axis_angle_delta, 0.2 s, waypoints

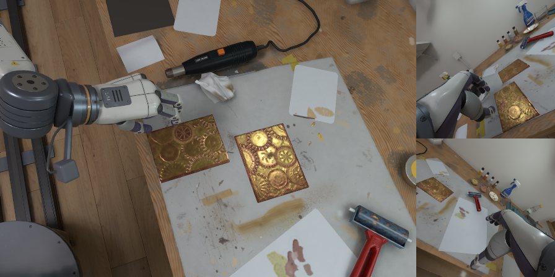R 586 -227 218, 0 0 -100, 100 0 0, 96, tips 15 -12 123, 21 106 124, 4 106 125, -13 107 122, -28 104 102. L 575 154 113, 37 0 -93, -93 0 -37, 38, tips 15 -19 124, 23 -71 126, 6 -74 125, -10 -40 66, -21 -39 60. Camera 547 -96 694, 16 31 -94, 95 -31 6

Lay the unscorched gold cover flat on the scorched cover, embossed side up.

right position: 0.0 0.0 0.0; rotation: 0.90 0.23 0.38 0.1
left position: 3.8 -1.9 -3.9; rotation: -0.03 -1.00 0.00 8.1; gripper: 2.7; thumb: 0.0 -0.8 0.0; index: 0.0 0.4 0.0; middle: 0.0 0.5 0.0; ring: 0.0 0.0 0.0; little: 0.0 0.0 0.0
